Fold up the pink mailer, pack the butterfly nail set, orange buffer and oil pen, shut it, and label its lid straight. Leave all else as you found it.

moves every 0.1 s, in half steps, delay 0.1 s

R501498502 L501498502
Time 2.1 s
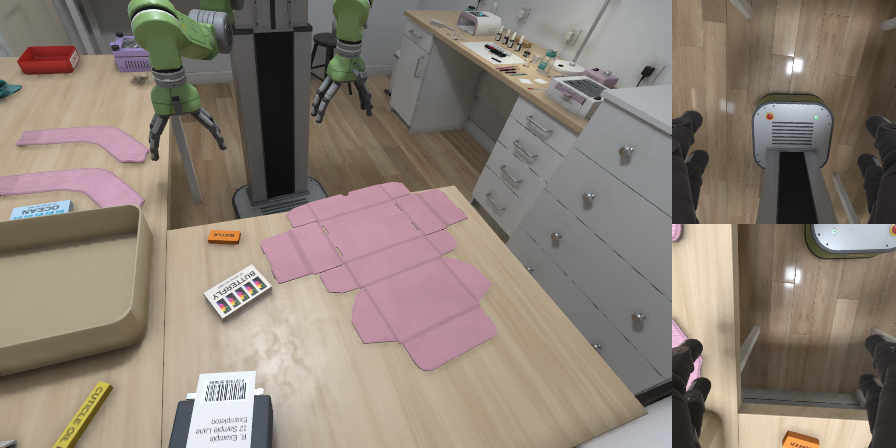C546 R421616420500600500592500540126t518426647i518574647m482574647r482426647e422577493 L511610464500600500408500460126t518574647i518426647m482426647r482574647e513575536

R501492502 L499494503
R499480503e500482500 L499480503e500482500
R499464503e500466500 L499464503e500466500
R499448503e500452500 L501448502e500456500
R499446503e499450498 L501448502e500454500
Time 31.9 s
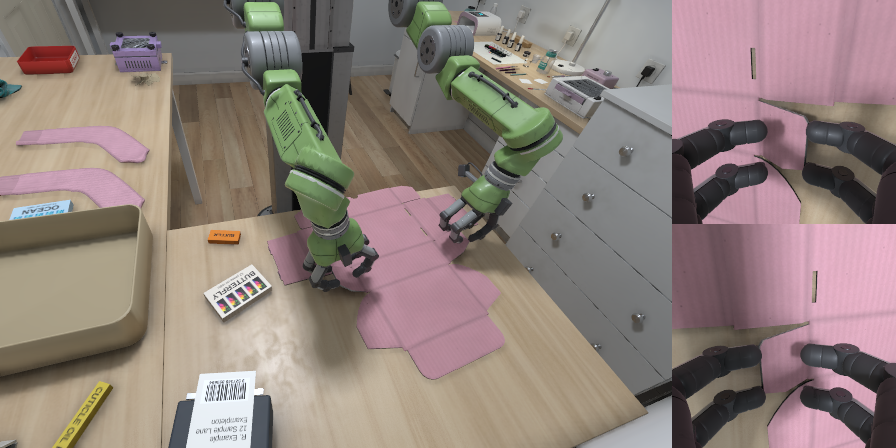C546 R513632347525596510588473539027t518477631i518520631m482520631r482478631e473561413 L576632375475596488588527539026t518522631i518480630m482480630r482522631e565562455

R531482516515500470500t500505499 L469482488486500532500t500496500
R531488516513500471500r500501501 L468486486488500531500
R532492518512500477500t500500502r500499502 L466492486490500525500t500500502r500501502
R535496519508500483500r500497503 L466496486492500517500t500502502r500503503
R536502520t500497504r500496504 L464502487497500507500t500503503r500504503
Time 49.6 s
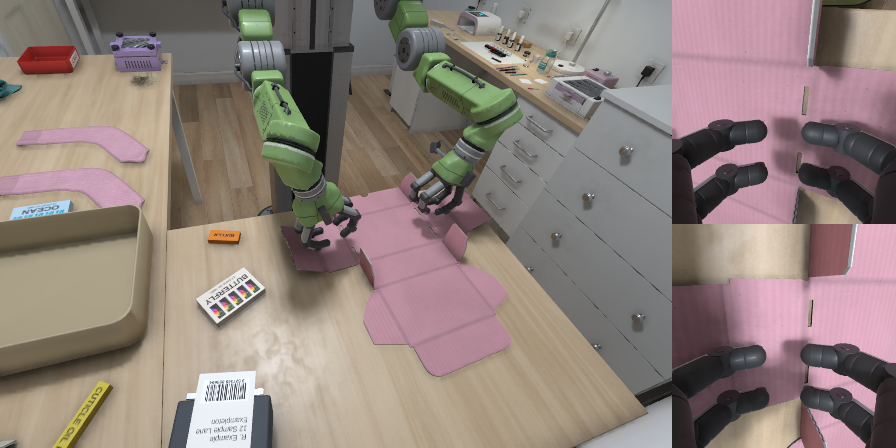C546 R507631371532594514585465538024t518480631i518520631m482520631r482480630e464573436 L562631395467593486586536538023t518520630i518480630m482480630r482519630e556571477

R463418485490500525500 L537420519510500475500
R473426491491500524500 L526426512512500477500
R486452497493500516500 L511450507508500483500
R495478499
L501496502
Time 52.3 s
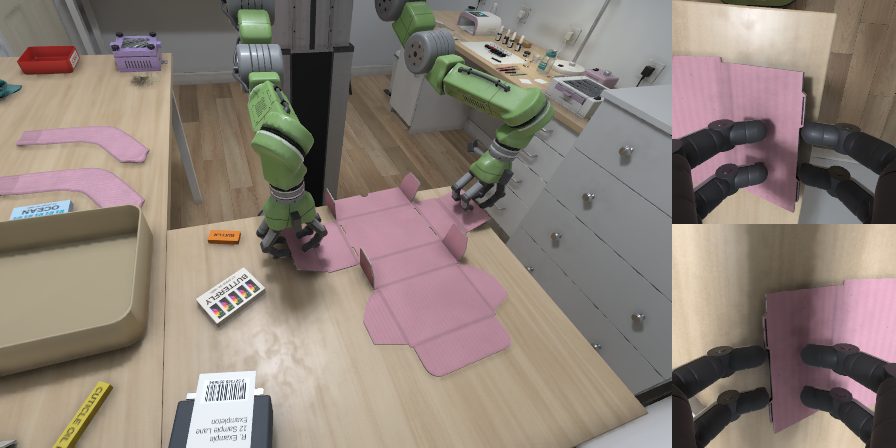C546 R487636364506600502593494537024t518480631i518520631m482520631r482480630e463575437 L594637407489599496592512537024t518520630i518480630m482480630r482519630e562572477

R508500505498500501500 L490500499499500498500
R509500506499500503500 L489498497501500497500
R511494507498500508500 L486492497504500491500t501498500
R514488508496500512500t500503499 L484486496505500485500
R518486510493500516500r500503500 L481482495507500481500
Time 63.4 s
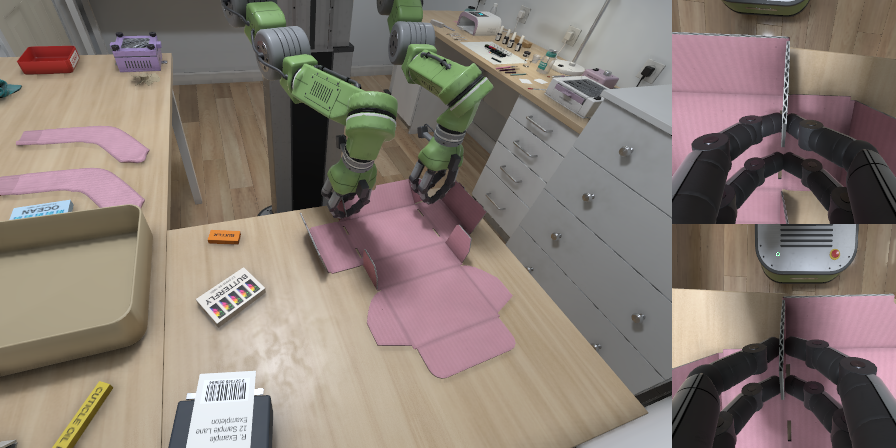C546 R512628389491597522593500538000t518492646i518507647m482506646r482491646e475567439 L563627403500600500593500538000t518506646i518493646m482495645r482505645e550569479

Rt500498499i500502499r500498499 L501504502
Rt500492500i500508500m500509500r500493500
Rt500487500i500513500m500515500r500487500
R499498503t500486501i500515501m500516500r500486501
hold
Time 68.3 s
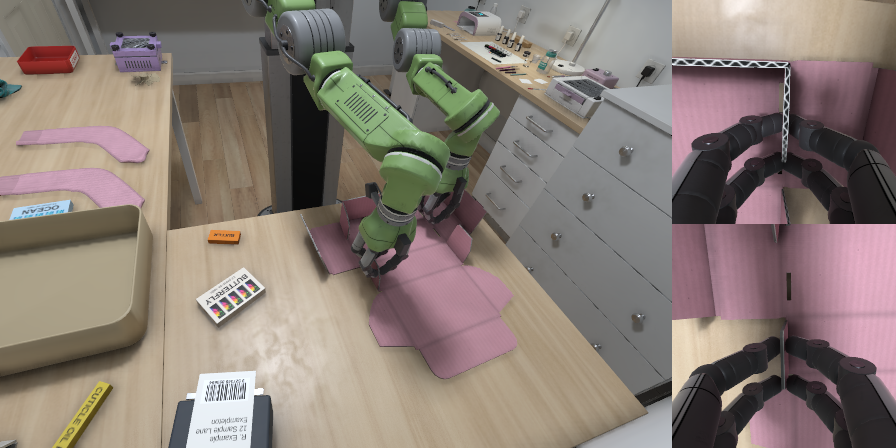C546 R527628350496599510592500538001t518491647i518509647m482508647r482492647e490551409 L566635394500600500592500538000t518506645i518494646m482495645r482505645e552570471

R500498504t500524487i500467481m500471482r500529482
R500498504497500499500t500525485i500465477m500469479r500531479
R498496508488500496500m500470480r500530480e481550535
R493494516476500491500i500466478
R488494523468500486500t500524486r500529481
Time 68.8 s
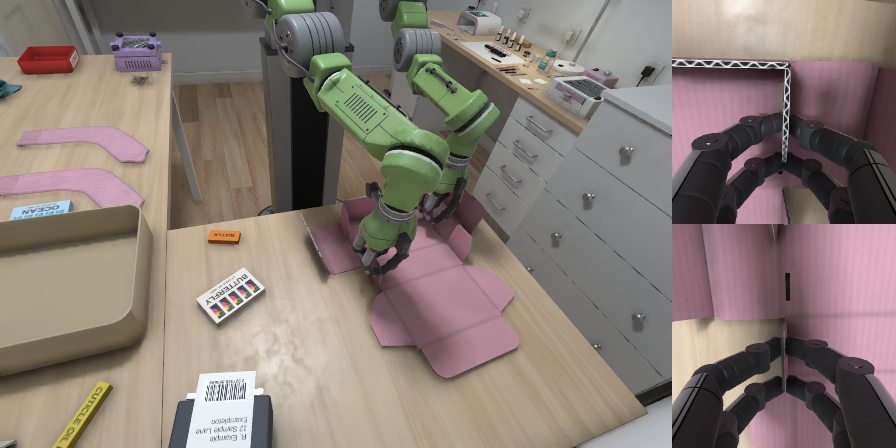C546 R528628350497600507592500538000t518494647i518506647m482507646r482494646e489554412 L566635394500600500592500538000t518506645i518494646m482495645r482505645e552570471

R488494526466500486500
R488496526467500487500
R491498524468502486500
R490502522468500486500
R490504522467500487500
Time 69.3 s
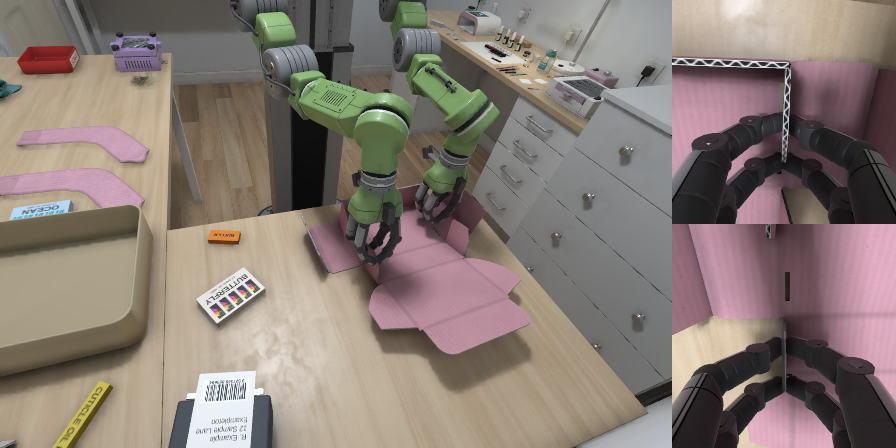C546 R525626355508598480593500538000t518494646i518507647m482507646r482494646e479574432 L566635395500600500592500538000t518506645i518494646m482495645r482505645e552570471

R491506524467500487500
R490510525466500486500
R490512525466500486500
R490514522468500486500
R492514514479500492500
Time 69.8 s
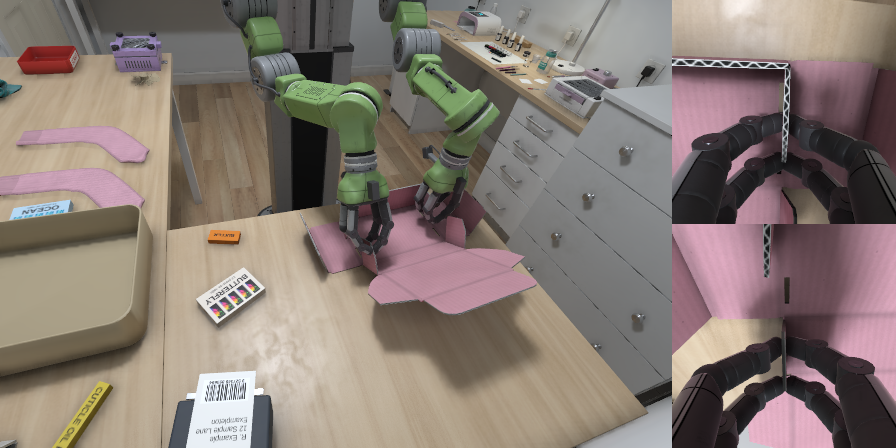C546 R524625360519586453593500538000t518494646i518507647m482507646r482494646e468585451 L566635395500600500592500538000t518506645i518494646m482495645r482505645e553570470

hold
hold
hold
Lm500494499r500506499
hold
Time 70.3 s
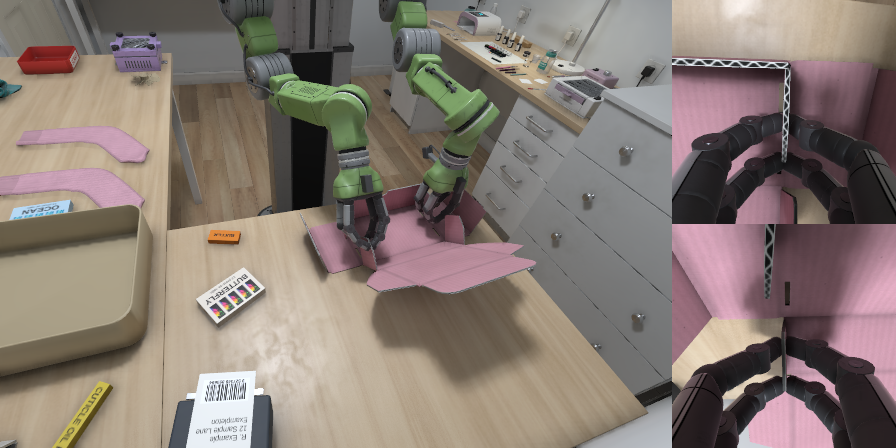C546 R523626361522581446593500538000t518494646i518507647m482507646r482494646e464587457 L566635395500600500592500538000t518506645i518494646m482495645r482505645e553570470

Lt500478488m500494500
Lm500491501r500509501
Lm500490502r500510502
Lm500491501r500510502
Lm500490501r500510501
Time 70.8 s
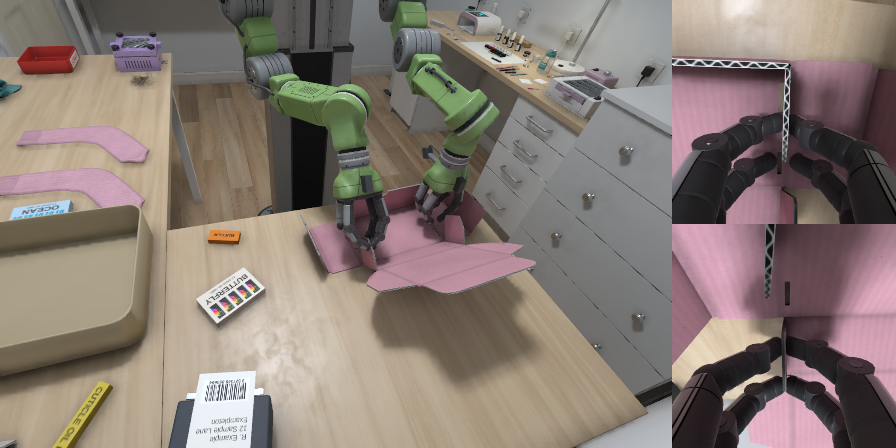C546 R523626361522581446593500538000t518494646i518507647m482507646r482494646e464587457 L566635395500600500592500538000t518506646i518494646m482485645r482514645e553570470

hold
hold
hold
hold
Ri500466479m500506500r500494500
Rm500506499
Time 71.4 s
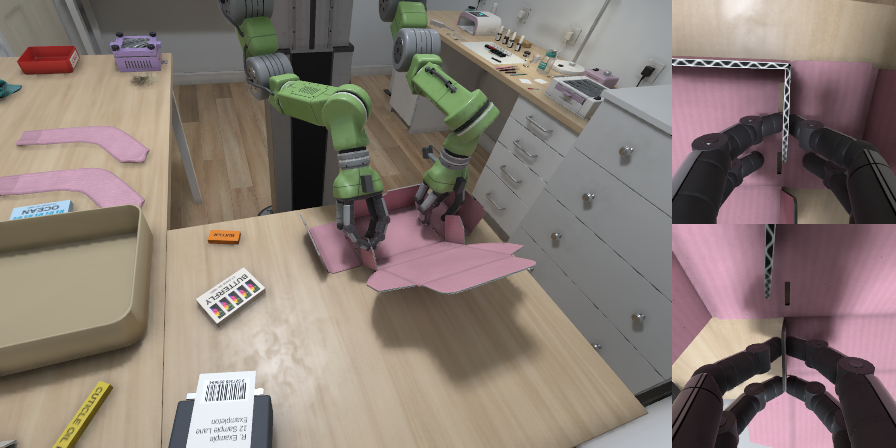C546 R523626361522581446593500538000t518494646i518507647m482507646r482494646e464587457 L566635395500600500592500538000t518506646i518494646m482475646r482524646e553570470

Rr500494499
Rm500506499r500494499
Rm500508500r500492501
Rm500509501r500490502
Rm500510502r500489502
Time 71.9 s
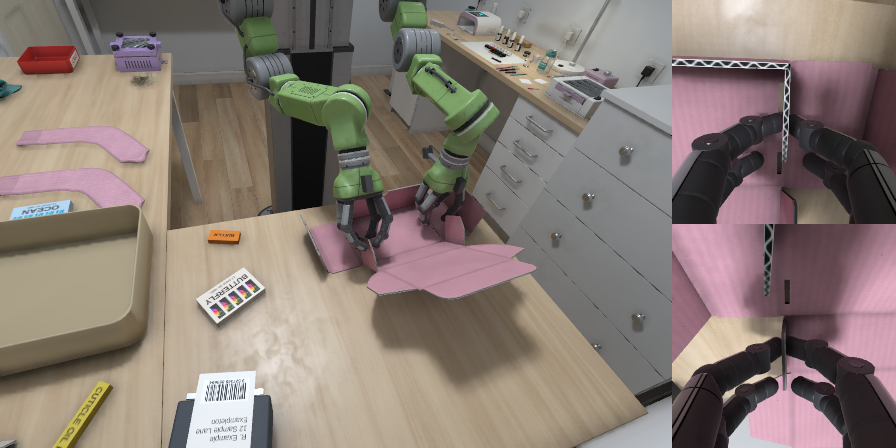C546 R523625361522581445593500538000t518494646i518507647m482515644r482486645e464587457 L566635395500600500592500538000t518506646i518494646m482475646r482524646e553570470

hold
hold
hold
R495516508507500503500
R494520513510500505500
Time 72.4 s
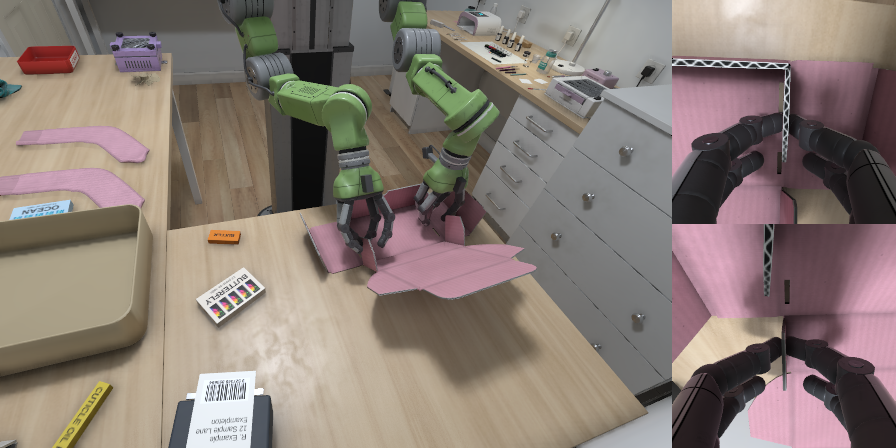C546 R523625361522581445593500538000t518494646i518507647m482524646r482475647e464587457 L566635395500600500592500538000t518506646i518494646m482475646r482524646e553570470

R493522516513500506500
R493524516513500506500
R492528514513500506500
R492530514513500506500
R492530514514500508500
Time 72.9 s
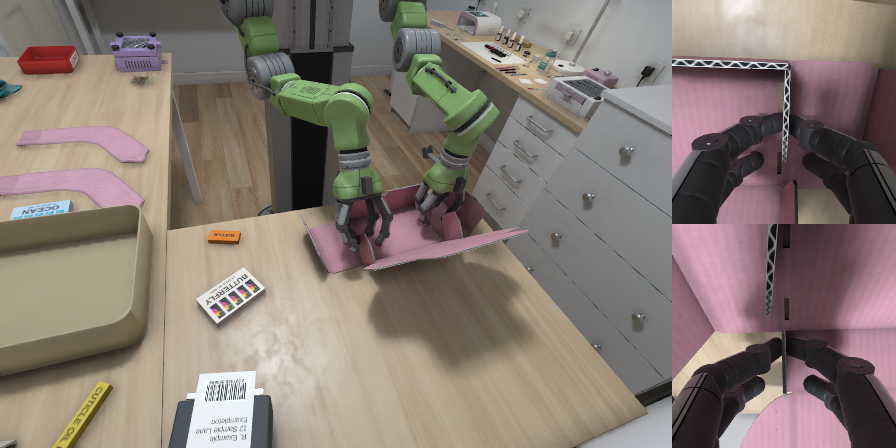C546 R522628364519586453593500538000t518494646i518507647m482524646r482475647e465586455 L566635395500600500592500538000t518506646i518494646m482475646r482524646e553570470

R493530511514500508500
R495530510515498505500
R496530509515500505500
R495530508513500506500
R496528505513500506500
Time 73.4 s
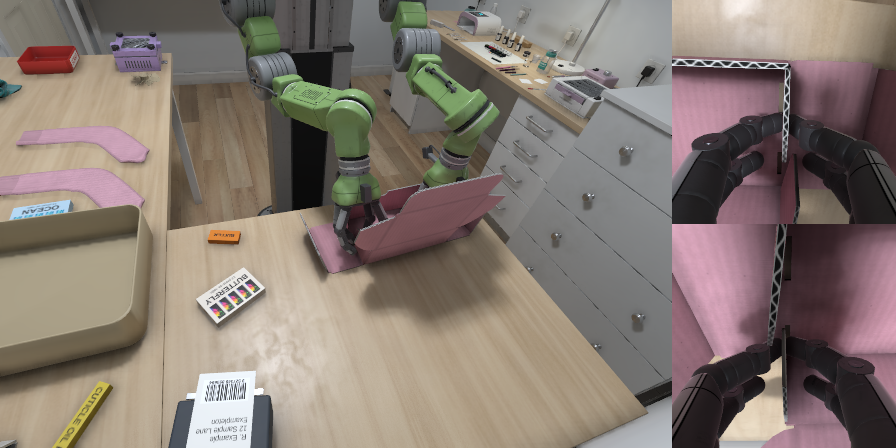C546 R521632367516592463592500538000t518494646i518507647m482524646r482475647e467585452 L566635395500600500592500538000t518506646i518494646m482475646r482524646e553570470

R498522504
hold
hold
hold
Lm500507501r500494501
Lm500513496r500487496
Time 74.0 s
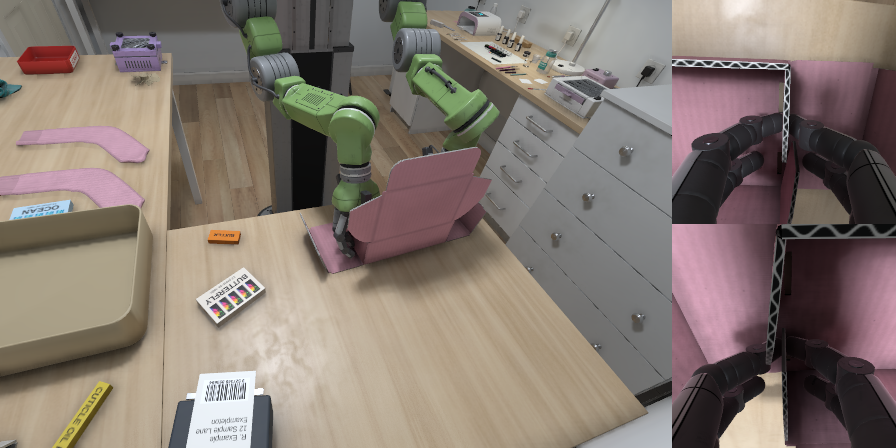C546 R521635367513594468592500538000t518494646i518507647m482524646r482475647e468585450 L566635395500600500592500538000t518506646i518494646m482475646r482524646e553570470

Lm500513496r500487496
Lm500513496r500487496
Lm500512495r500488495
Lm500512495r500488495
Lm500512494r500488494
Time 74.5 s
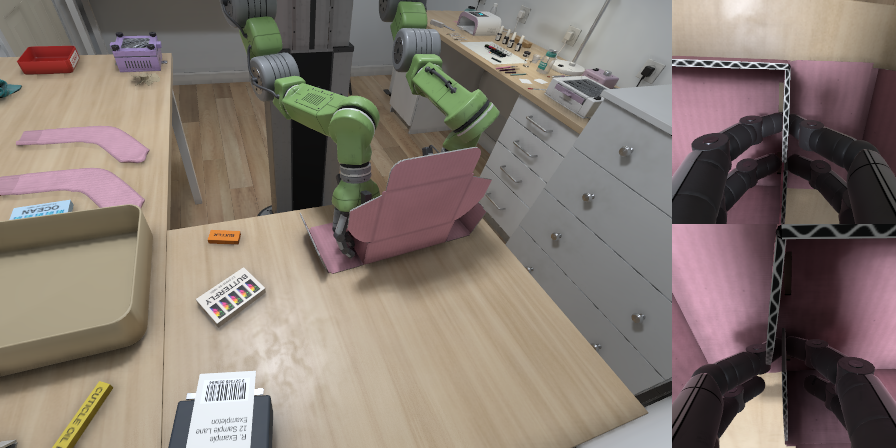C546 R521635367513594468592500538000t518494646i518507647m482524646r482475647e468585450 L566635395500600500592500538000t518506646i518494646m482492642r482509642e553570470

Lm500512494
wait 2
Rt500512494i500481491m500503500r500497500 L499508503503502501500
Rt500499500i500499500m500499500r500499500 L499510503508502502500
Ri500501500m500501500 L499512503511500503500
Rt500499500i500502500m500501500r500499500 L499512503509500504500
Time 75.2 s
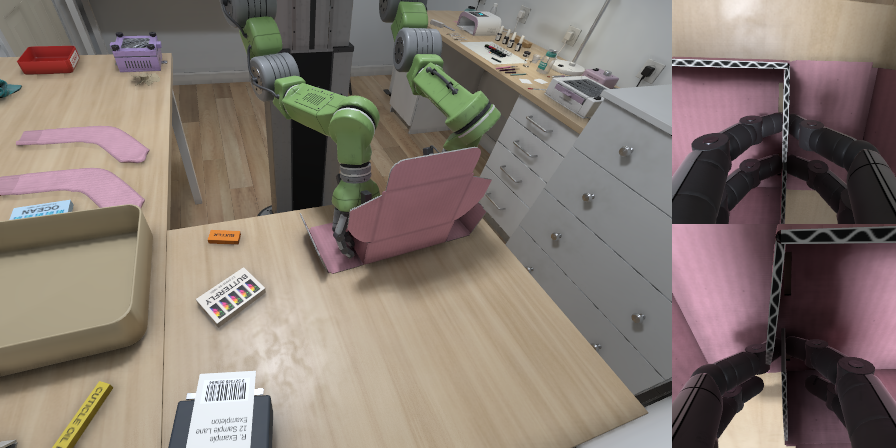C546 R521635367513594468592500538000t518493647i518507647m482526646r482474647e468585450 L566635395499600503593500537000t518506646i518494646m482493641r482507641e553569468

Rt500499500m500503500r500498500 L499512503507500503500
R498500501t500498500i500502500m500503500r500497500
R497486507t500488499i500512500m500507500r500494500
R494468513t501486499i500516499m500504500r500496500
R493444519t501490500i500511500m500502500r500499500 L499510505
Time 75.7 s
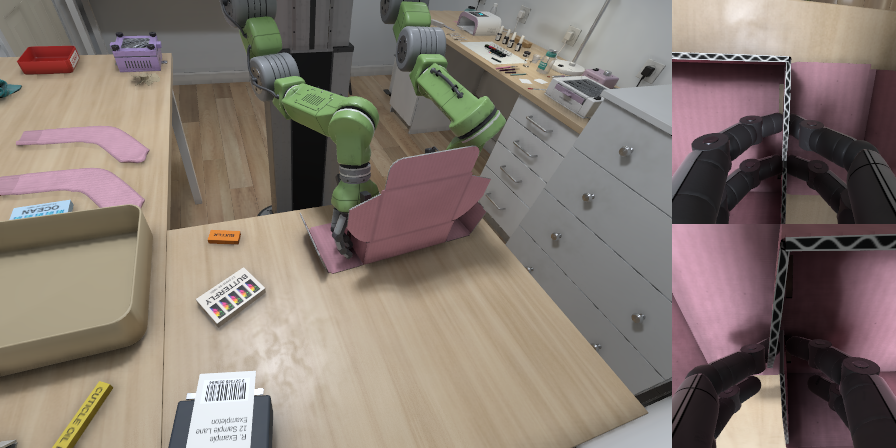C546 R520635368513594468592500538007t518488647i518511647m482529646r482471647e468585450 L566635394497600507593500537000t518506646i518494646m482494641r482507641e554568465

R487430522503500501500t500497500i500504500m500498500r500503500
R469426514512500497500m500496500r500504500
R443434502524498493500m500495500r500505500
R413454480539496488500m500495500r500505500
R394480464550496486500m500495500r500505500
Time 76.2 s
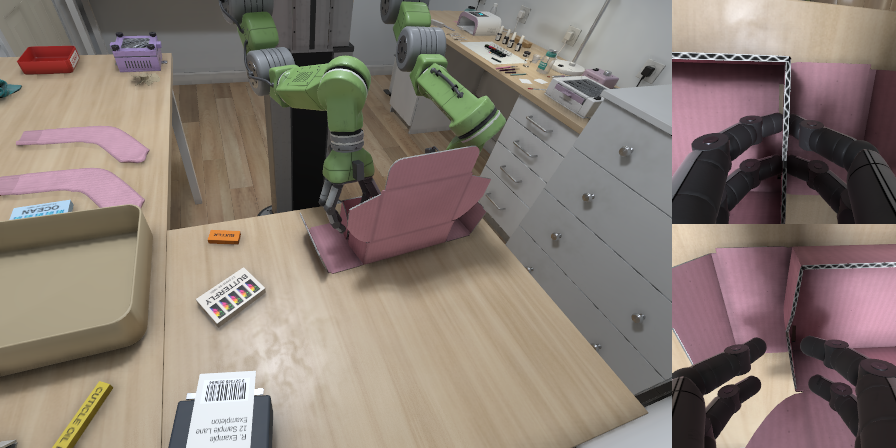C546 R514619372516596475592495538027t518479646i518521647m482528646r482472647e466581450 L566635394497600507593500537000t518506646i518494646m482494641r482507641e554568465

R399504461549496484500m500495500r500505500
R420522469541496487500m500496500
R462542488524498493500
R498552501
R515554510501500502500
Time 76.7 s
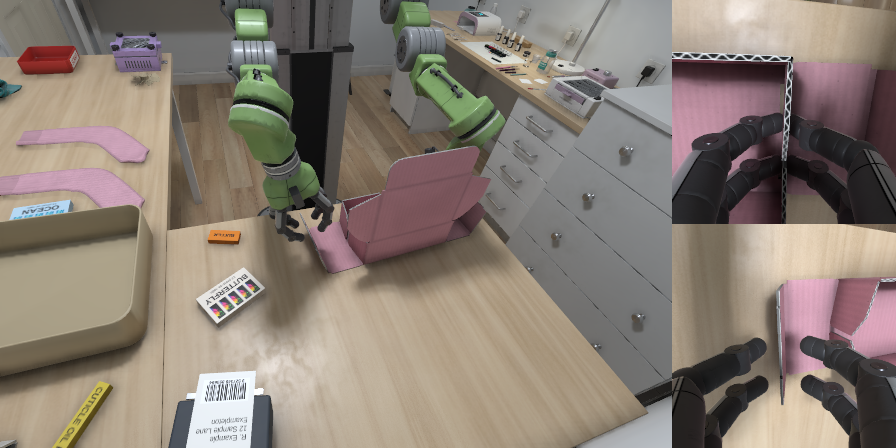C546 R493621365528596510589471535026t518479646i518521647m482522646r482478647e461573433 L566635394497600507593500537000t518506646i518494646m482494641r482507641e554568466

R516544507
R509526504
hold
hold
hold
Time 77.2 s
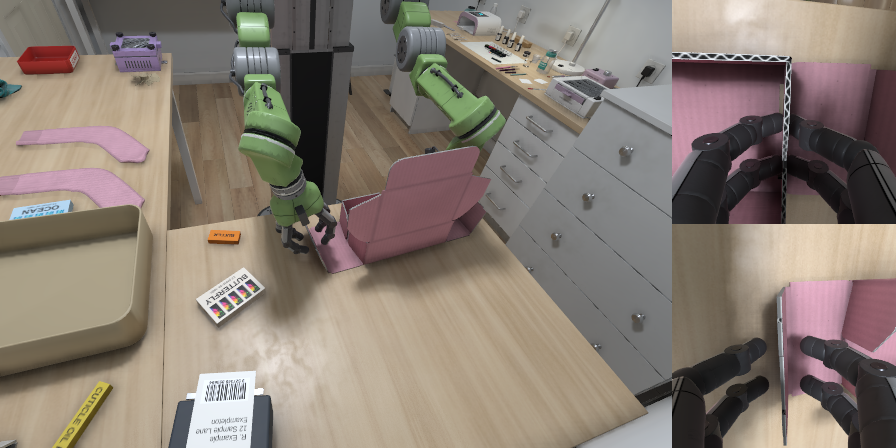C546 R496630366527596511589471535026t518479646i518521647m482521646r482479647e462576434 L566635394497600507593500537000t518506646i518494646m482494641r482507641e554568465

hold
hold
R503500501
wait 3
Rt500504500i500495500m500495500r500506500 L499510505500500496500
L499508505500500493500
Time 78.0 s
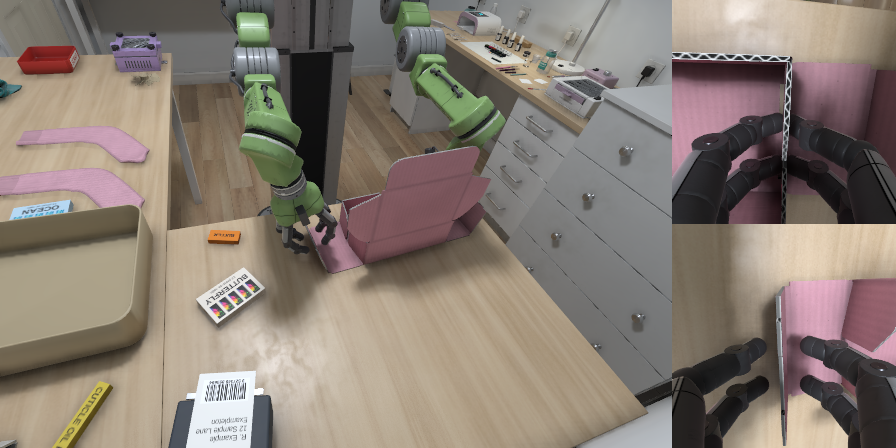C546 R496630366527596511589471535026t518479646i518521647m482521646r482479647e462576434 L566635394497600507593500537000t518506646i518494646m482494641r482507641e554568465

Rt500504500i500495500r500506500 L499508505501500490500
Rt500504500i500495500m500495500r500506500 L499508505501500490500
Rt500504500i500495500m500495500r500506500 L498508504503500489500
Rt500504500i500495500m500495500r500506500 L498508504503500489500
Rt500504500i500495500m500495500r500506500 L498508504504500491500
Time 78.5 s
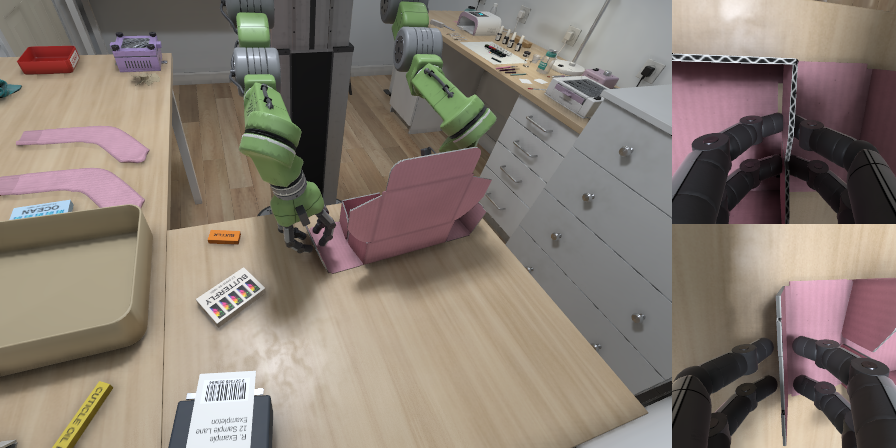C546 R496630366527596511589471535013t518485646i518514647m482514647r482487647e462576434 L566635394505600508592492538000t518507646i518494646m482494641r482507641e552568466

Rt500504500i500495500m500495500r500506500 L498508504504500491500
Rt500504500i500494500m500495500r500506500 L499508505504500491500
R501498502t500504500i500494500m500495500 L499508505504500491500
R505492501498500504500t500504500i500499499m500499500r500501499 L499508505503500493500
R509486504495500508500t500502500i500500499m500500499
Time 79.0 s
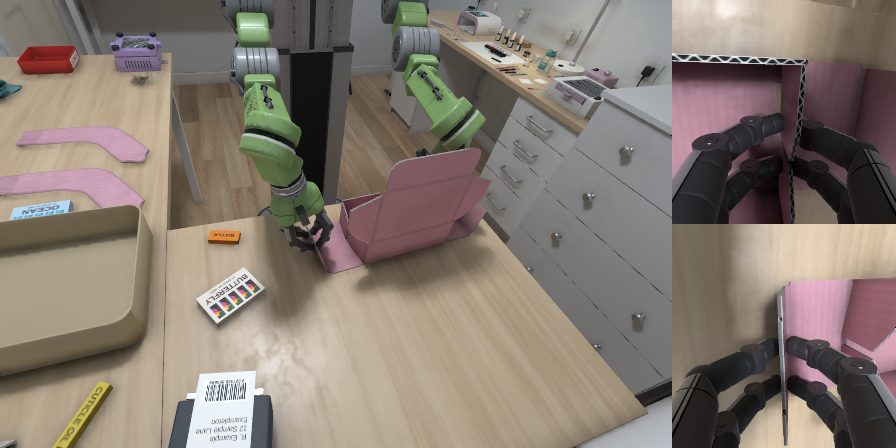C546 R496630366527596511589471535001t518491646i518508648m482509647r482492648e462576434 L566635394513599511591484537000t518507646i518494645m482494641r482508641e550568464

R516478507494500513500t500508496i500485493m500486493r500517492
R520472509494500518500t500515491i500472485m500474485r500528484
R528466511492500521500t500521487i500464477m500466478r500536477
R534464514490498525500i500466478m500467479
R538466517490498525500m500468480
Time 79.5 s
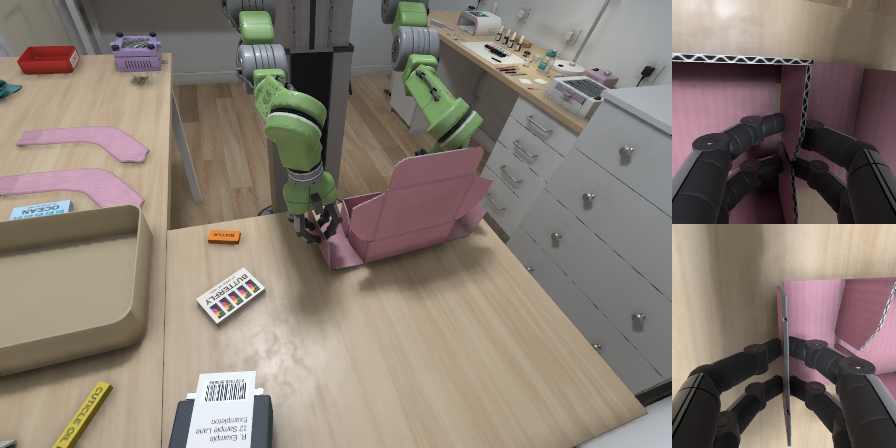C546 R500625367515599506592484536000t518493645i518506646m482507646r482494647e466575436 L566635394514598511591483537000t518507646i518495645m482494641r482508642e550567464

R539472518490500525500r500534478e535492504
R536478518492500521500m500467479e529494501
R532484514495500515500e525494499
R521490508498498508500
R509498504
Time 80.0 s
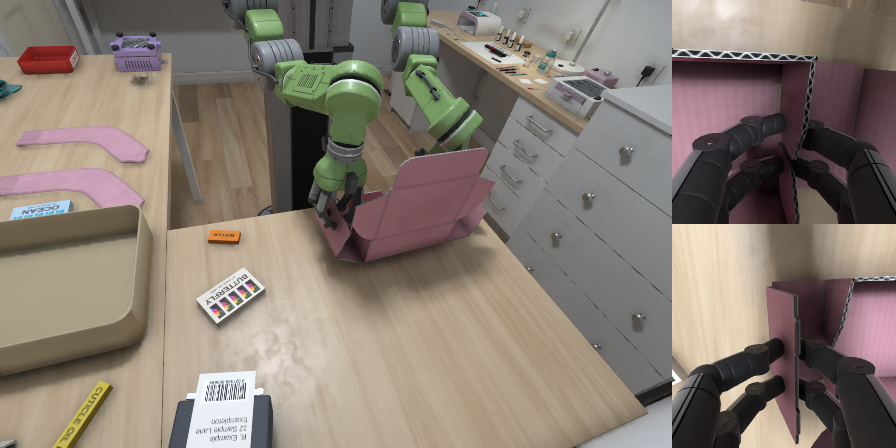C546 R507618371495600497593506536000t518494645i518507647m482508647r482495646e473573438 L566635394514598511591482537000t518507646i518495645m482494640r482508642e550568464

hold
hold
R498502501502500496500t500510495i500481490m500481490r500518491 L498508504501500497500
R495504499503500493500t500499500i500499500m500499500r500501500 L498508504501500495500
R485508495508500486500i500501500m500501500r500499500 L498508504504500491500
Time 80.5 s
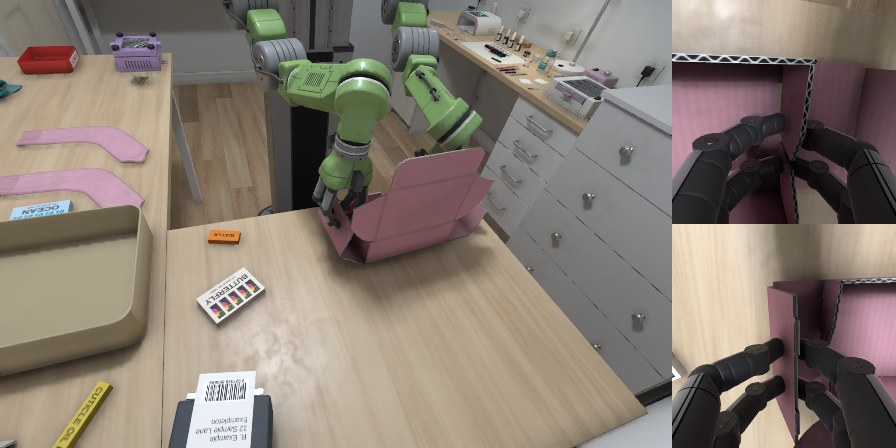C546 R508618371493600497593507537000t518494645i518507647m482508647r482494646e474572437 L566635394515598512591482537000t518507646i518495645m482494640r482508642e550568464

R477512493510500478500t500499500i500501500m500501500r500499500 L498508504506500487500
R473516491513500471500t500499499i500501499m500501499r500499499 L498508504507500484500
R473516491514500468500t500498499i500502499m500502499r500498499 L496508505507500484500
R476514491513500467500t500490501i500510499m500509499r500489500 L495510503507500484500
R479514492513500467500t500486502i500513500m500512500r500484500 L498510504508500483500
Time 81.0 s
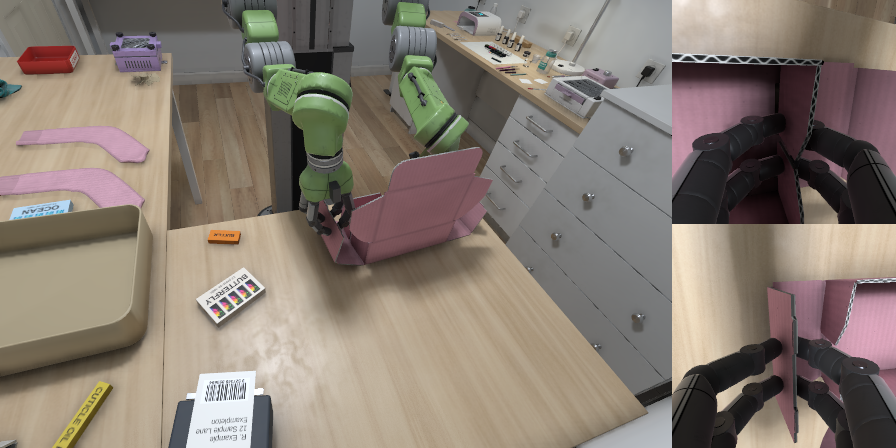C546 R503621369513599506592486536003t518491645i518510647m482511647r482491646e467574436 L566635394525595516588470536000t518508647i518495645m482494640r482509642e548567461

R487518487513500467500m500510500r500488500 L498508504507500484500
R492520479514500466500t500495501i500505500r500494500 L498508504504500488500
R495526484514500468500m500502500 L498508504504500491500
R493524492509500473500 L499508505503500493500
R496516500504500484500
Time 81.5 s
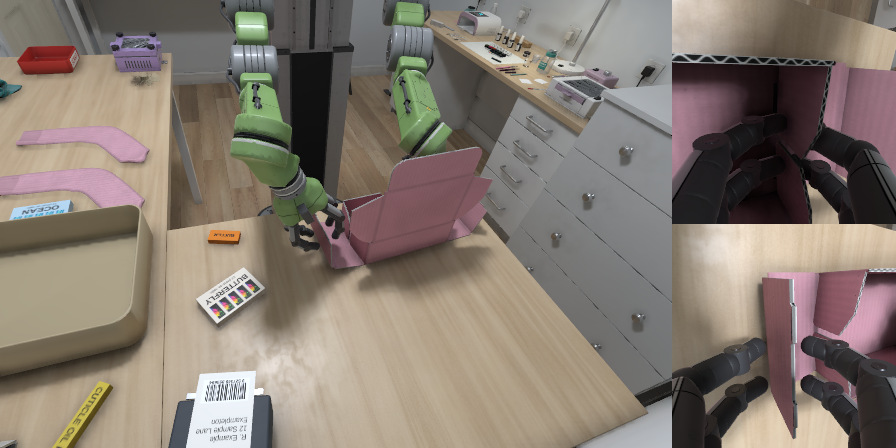C546 R501626365541590517583455533028t518478647i518522647m482522647r482478647e461574430 L566635394535591520585459534000t518509647i518495645m482494640r482510642e545566458

R498506501
hold
R501498502500500500500
R501498502
hold
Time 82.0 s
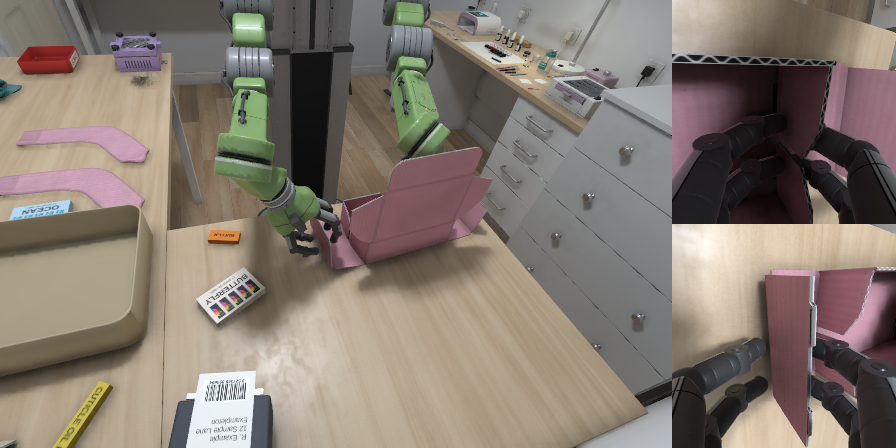C546 R500628365548586519580449532027t518478647i518522647m482522647r482478647e459575430 L566635394536591520585459534000t518509647i518495645m482495640r482510643e545566458

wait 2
Ri500510501m500511501r500501500
Ri500514502m500514502
Ri500514502m500514502
Ri500514501m500514501
Ri500514500m500514500
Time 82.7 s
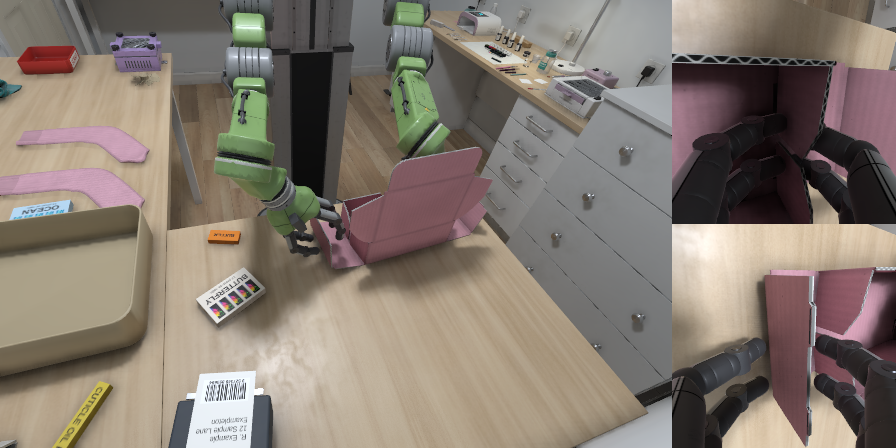C546 R500628365548586519580449532041t518478647i518535649m482535649r482479647e459575430 L566635394536591520584459534000t518509647i518495645m482495640r482510643e545566458

Ri500514500m500514500
Ri500514499m500514499
Ri500514499m500513499
Ri500512499m500511499
Ri500509499m500508499
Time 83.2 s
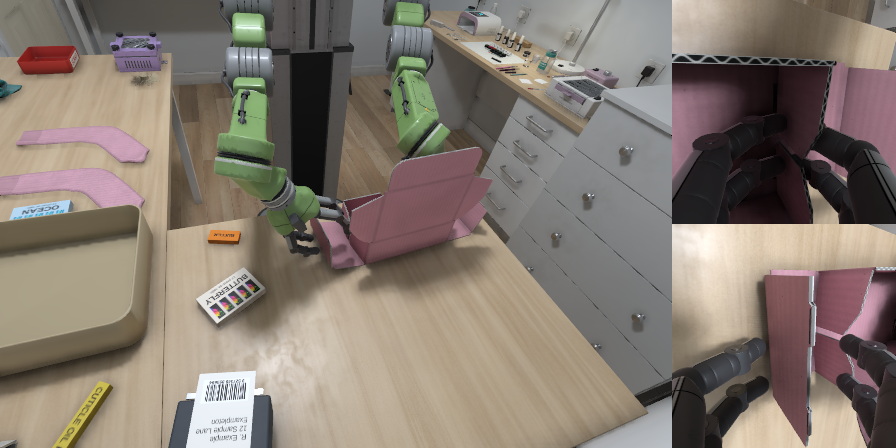C546 R500628365548586519580449532062t518478647i518556648m482556648r482479647e459575430 L566635394536591520584459534000t518509647i518495645m482495640r482510643e545566458

Ri500507499m500506500
Ri500506499m500505500
R501504502502500499500i500505500m500505500
R501526502505500490500i500504500m500505499
R504546502508500479500i500504500m500505499
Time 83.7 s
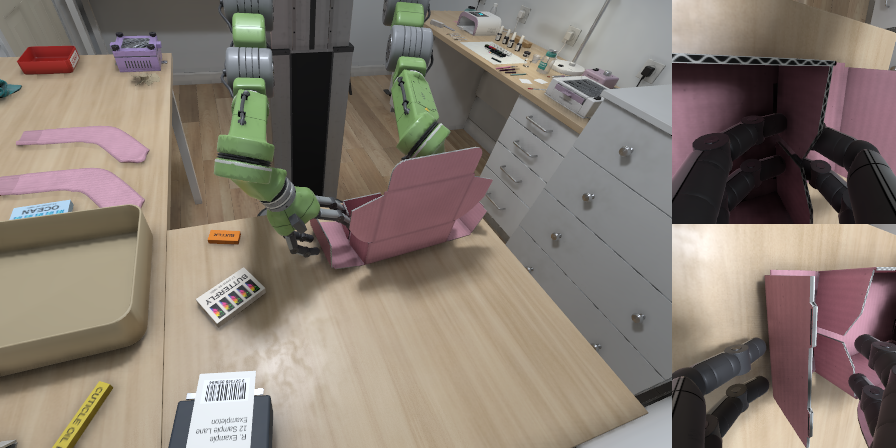C546 R501629365548585520579448532072t518478647i518566647m482566648r482479647e459575429 L566635394536591520584459534000t518509647i518495645m482495640r482510643e545566458

R509540504511500472500i500505499m500505499
R512516504512500469500i500505499m500504499
R512500504510500470500i500505499m500504499
R510494505509500473500i500505499m500504499
R509486506509500476500i500504499
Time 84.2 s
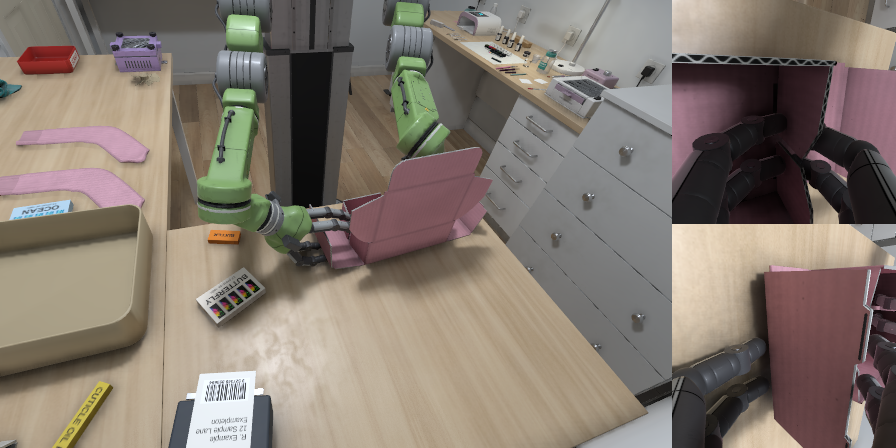C546 R503635366567569527564427526080t518478647i518574646m482572646r482479647e457575424 L566635394536591520584459534000t518509647i518495645m482495640r482510643e545566458

R508476505508500479500m500503500
R507472503507500484500m500503499
R509470504506500487500t501501500r500501500
R511468507504500488500t501503499r500502500
R514468508504500491500t501504498m500501500r500503500
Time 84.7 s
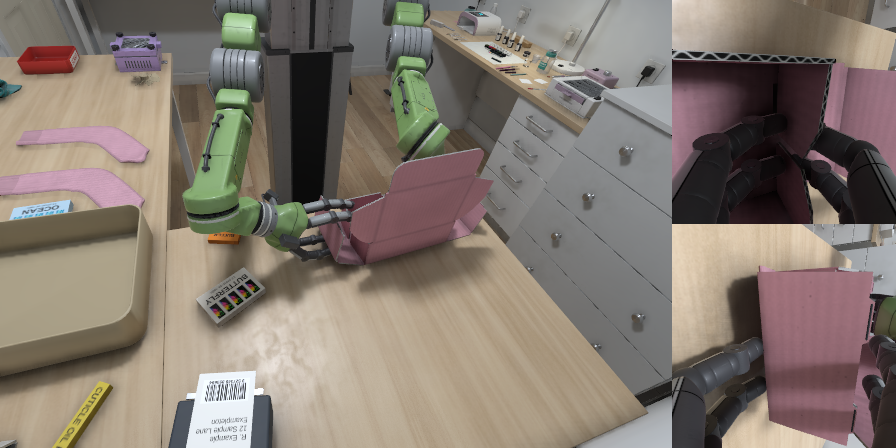C546 R506629367577555532551417521083t518477647i518577646m482576645r482477647e455573421 L566635394536591520584459534000t518509647i518495645m482495640r482510643e545566458

R520470509t501506497r500505499
R522474510500500500500t500507496r500505498
R526476512
R526480512
R526484512
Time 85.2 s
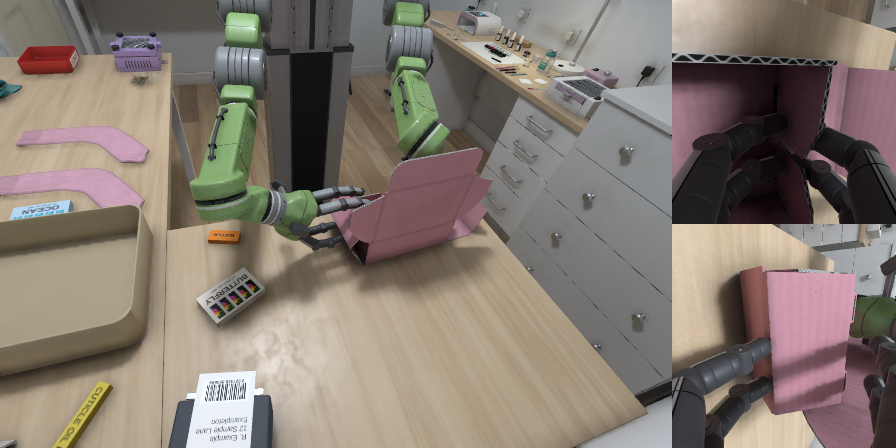C546 R511622369579553532549415520077t519483644i518577646m482577645r482482646e456573424 L566635394536591520584459534000t518509647i518495645m482495640r482510643e545566458

R523490512
R520500509499500503500
R517510508498500504500
R521512511497500507500t499490506r500494502
R523510512496500509500t498489506r500491503
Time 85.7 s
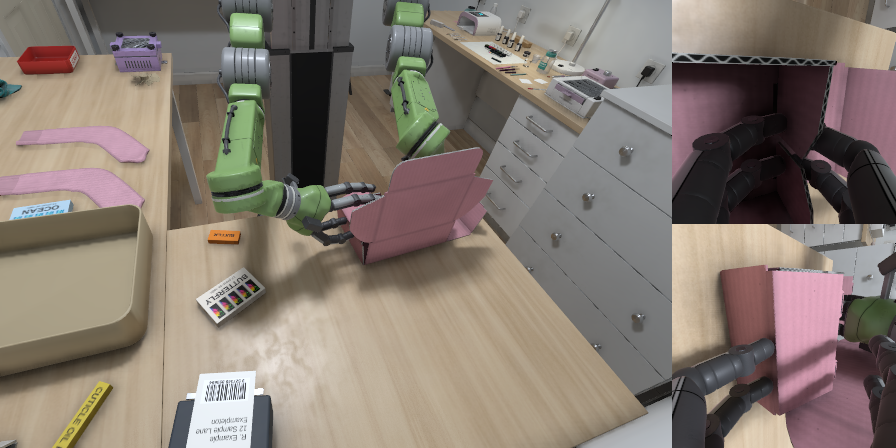C546 R516622371577555531551416521076t519485643i518577646m482577645r482482645e458574427 L566635394536591520584459534000t518509647i518495645m482495640r482510643e545566458

R517504508498500508500t499492504r500490503
Rr500493502
Rt501502499r500499500
R501500502t502506497r500504499
Rt502509495i500498500m500496501r500506498
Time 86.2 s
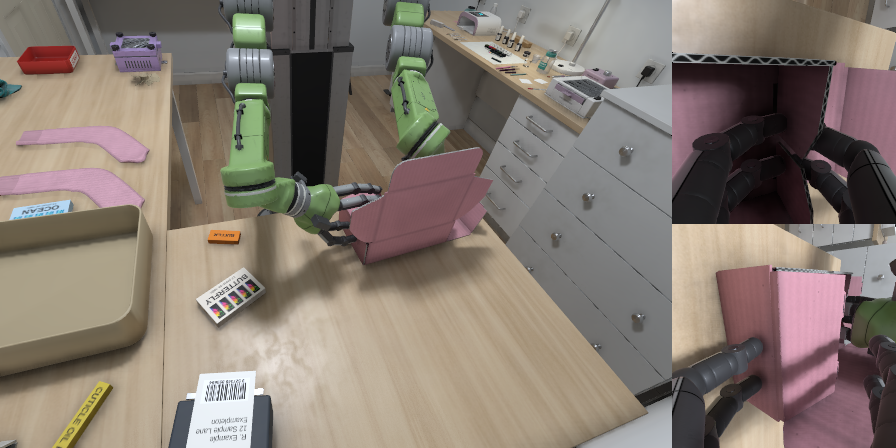C546 R518623372575559531555419522085t518476648i518577646m482577645r482473648e460575428 L566635394536591520584459534000t518509647i518495645m482495640r482510643e545566458

Rt502509495i500495501m500495501
Rt500501499i500486505m500486505r500503499
Rt498499502i500486504m500486504
Rt496497504i500486504m500486504r500502500
Rt495497504i500486503m500486503r500503500
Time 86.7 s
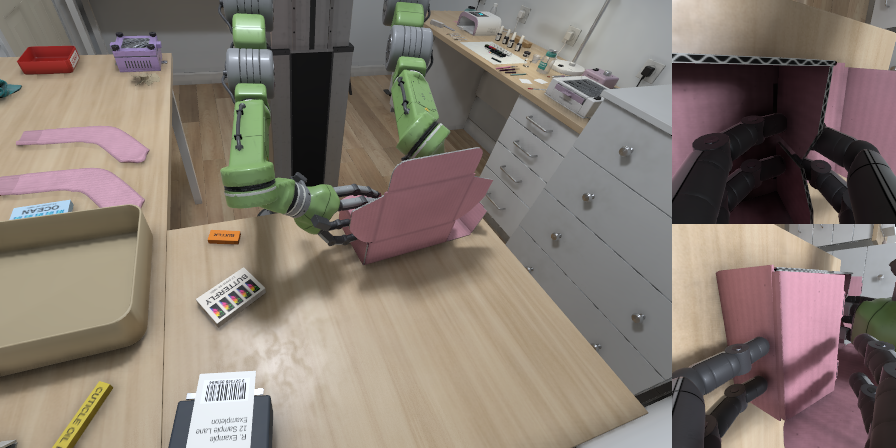C546 R518623372575559531555419522066t519481645i518563650m482563650r482477647e460575428 L566635394536591520584459534000t518509647i518495645m482495640r482510643e545566458

Rt496497503i500486502m500486502r500502500
Rt499497501i500486502m500486502r500501500
Rt503499499i500486501m500486501
Rt506500496i500489500m500489500
Rt506501496i500492499m500492499r500500499
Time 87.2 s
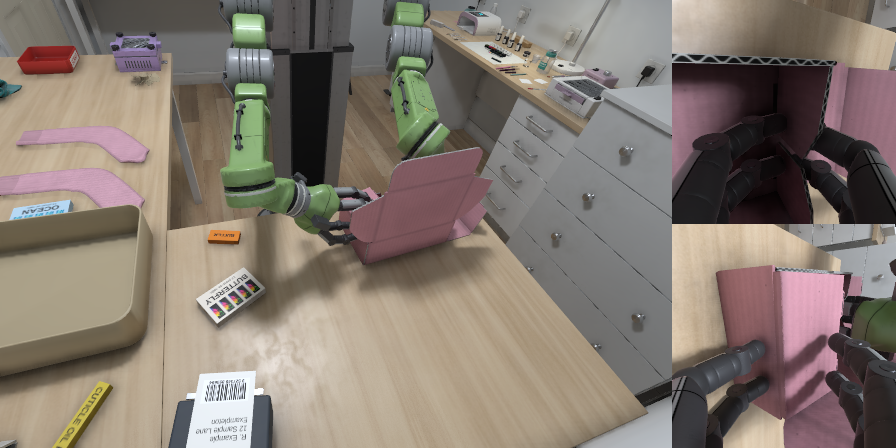C546 R518623372575559531555419522050t517477648i518543653m482543653r482479647e460575428 L566635394536591520584459534000t518509647i518495645m482495640r482510643e545566458

Rt502501499i500494499m500494499
Rt499501501i500495499m500494499
Ri500495499m500495499r500501500
R504500502498500504500t498500501i500495499m500495499r500502501
R504502502493500516500t498500501i500496499m500496499r500503501 L500508504500500500500
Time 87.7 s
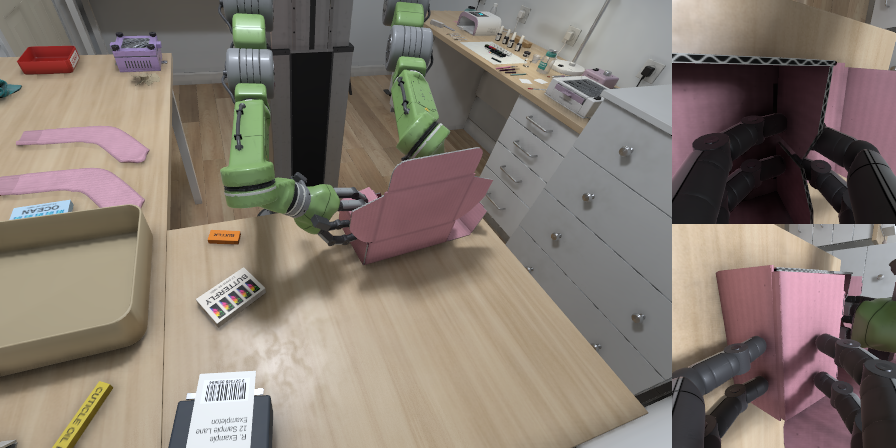C546 R518623372575559531555419522039t519479646i518534651m482534651r482478646e460575428 L566635394536591520584459534000t518509647i518495645m482495640r482510643e545566458

R504504502490500525500i500496498m500496498 L500508504499500503500
R507504503486500532500 L501506506498500504500
R507502503486500532500i500497498m500497498 L501506506497500507500
R508502505486500532500t501500500i500496498m500496498r500499500 L501506506495500510500
R508502505486500532500i500495498m500495498r500497499 L501506506494498513500
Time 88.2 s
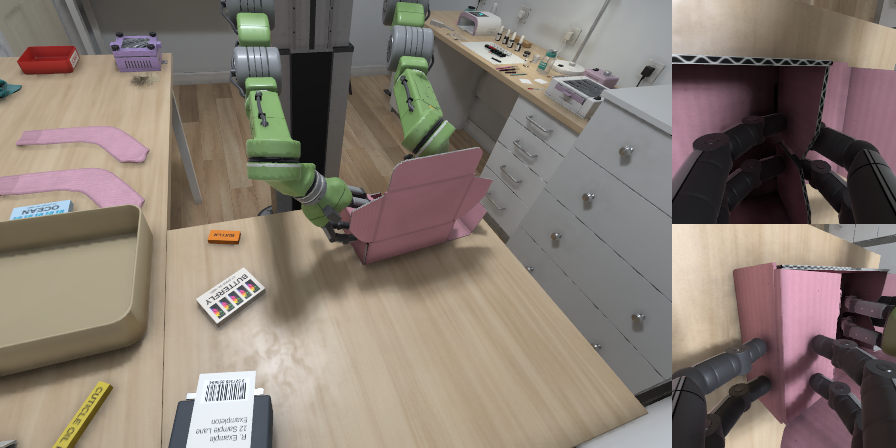C546 R519624372559577524572436529035t518479647i518529649m482529649r482481647e463575432 L566635394532593518586464535000t518508647i518495645m482495640r482510642e546566459

R508502505485500533500i500494498m500494498r500496499 L503506505495498515500
R508504505484502531500i500493498m500494498r500495499 L501506506495500515500
R508504505480504529500i500494497m500494497r500499500 L501506506493500516500
R506502506476506526500t500501499i500495498r500501501 L501506506493500516500
R504500507470506523500i500498499m500500499 L501506506493500516500
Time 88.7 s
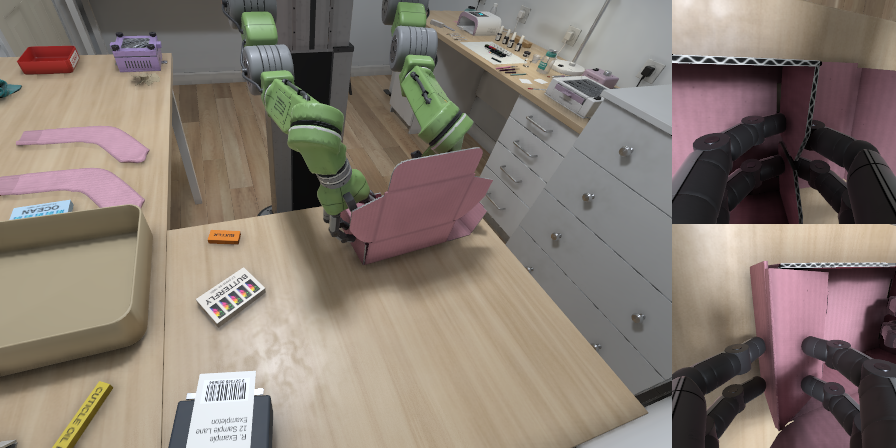C546 R520626372536593510586463535027t519478647i518521645m482521645r482476646e467575436 L566635394519597513590477537000t518508647i518495645m482495640r482509642e549567463

R504498507466506521500t500502498i500502501m500503501r500502500 L501506506495500515500
R503500510464506517500i500506502m500504502 L501506506495500515500
R503500510463506516500t499502499i500506503 L501508506496500512500
R502500511461504509500t499502500i500506502 L500508504496500512500
R501498509459502506500 L501508506495500510500
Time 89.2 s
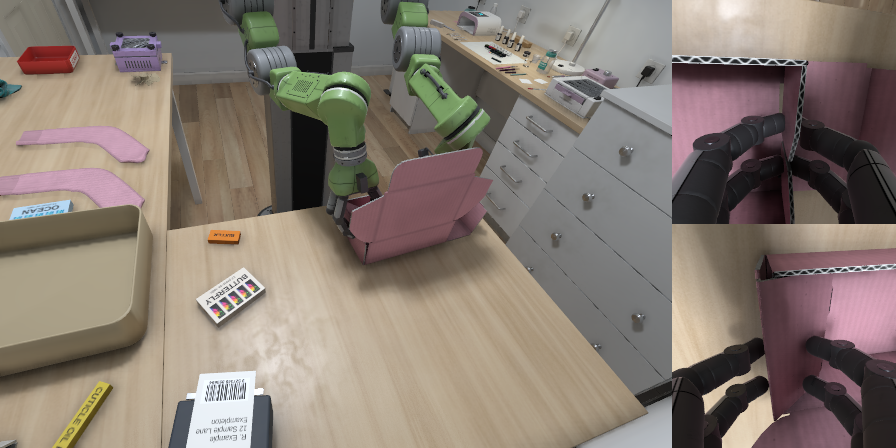C546 R520625373520596479592489537032t518479646i518527647m482524646r482478646e467580449 L566635394508599508592490538000t518507647i518495645m482495640r482508642e551568465

R501500509458502500500 L501508506496500509500
R501498509458502497500 L500508504498500508500
R498498508460502492500 L500508504498500508500
R497498507462500488500 L500508504497500507500
R497498507464500487500
